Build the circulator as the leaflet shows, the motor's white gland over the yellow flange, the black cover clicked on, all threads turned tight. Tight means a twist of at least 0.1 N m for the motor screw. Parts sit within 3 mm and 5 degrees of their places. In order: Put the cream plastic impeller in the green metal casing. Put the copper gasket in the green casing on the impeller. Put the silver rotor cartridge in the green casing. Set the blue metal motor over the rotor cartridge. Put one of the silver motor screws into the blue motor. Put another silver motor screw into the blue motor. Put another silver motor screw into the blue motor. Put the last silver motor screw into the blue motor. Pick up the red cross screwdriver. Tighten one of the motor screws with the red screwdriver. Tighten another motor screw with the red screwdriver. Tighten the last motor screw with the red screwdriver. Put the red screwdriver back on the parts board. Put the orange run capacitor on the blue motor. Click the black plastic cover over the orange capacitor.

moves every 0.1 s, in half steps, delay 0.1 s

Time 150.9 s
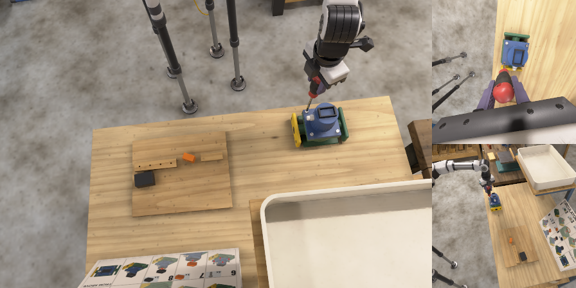C570 R547693358499600500559501419033e551636449

R500512500
hold
R500506500501500502500
hold
hold
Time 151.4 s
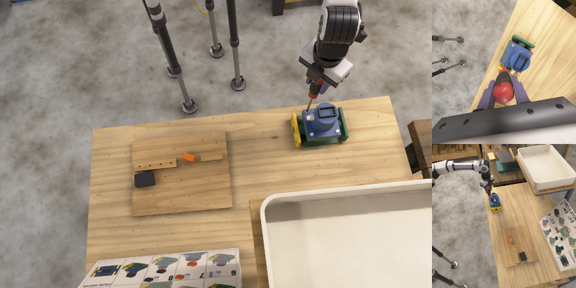C570 R547694358500600500569500428033e551636449

R500506500502550499500
R500506500502600499500
R502506499502626499500
R502506501502628501500e510534499
R502506499502630499500
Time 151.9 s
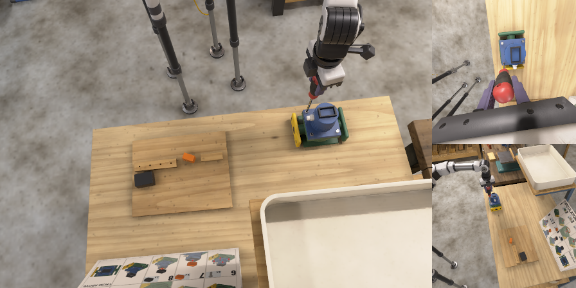C570 R547694358500600501500501400033e553641448

R502506499500630500500
R502506499500630500500
R502506499500628500500
R501506498500628500500
R501506498500630500500
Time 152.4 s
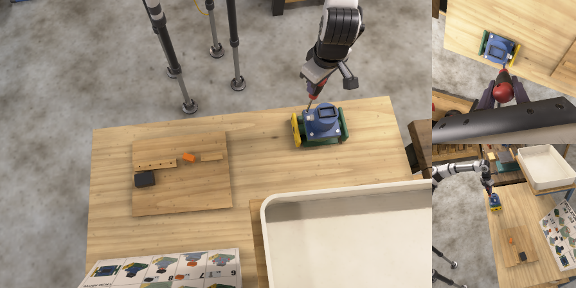C570 R547694358500600501410501456033e554646448

R501506498500630500500
R499506498500630500500
R499506498500630500500
R499506498500630500500
R499508498500630500500
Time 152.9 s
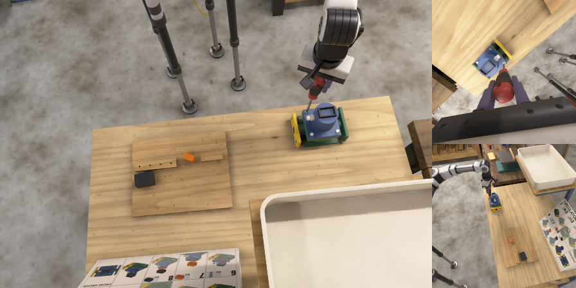C570 R547694358501600501421500562033e554650447

R498508499500630500500
R498508499500630500500e504526501
R498508499501628502500e502508506
R499508498501628502500e500494506
R498508499501630502500e501500504
